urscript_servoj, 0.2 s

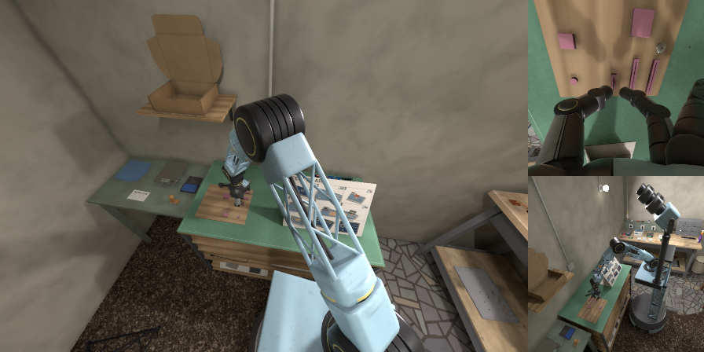R joints -48 48 -1 101 -8 27 49, 549 504 891, 12 2 -99, 99 10 12, 11, tips 0 -18 176, 30 125 157, 0 16 178, -30 125 157. Torso joints 592. Base. Head 15 48. Camera 16 224 1741, 65 17 -74, 26 -97 0
servoj([-0.8417, 0.8310, -0.0165, 1.7585, -0.1404, 0.4638, 0.8516])
rq_move(237)
set_thumb([0.000, -0.018, 0.176])
set_index([0.030, 0.125, 0.157])
set_middle([0.000, 0.016, 0.178])
set_ring([-0.030, 0.125, 0.157])
set_torso([0.592])
set_base([0.000, 0.000, 0.0000])
set_head([0.2600, 0.8363])

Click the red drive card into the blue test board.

servoj([-0.8626, 0.8455, -0.0364, 1.7678, -0.1438, 0.4275, 0.8731])
set_index([0.030, 0.124, 0.158])
set_ring([-0.030, 0.124, 0.157])
set_base([0.000, 0.000, -0.0001])
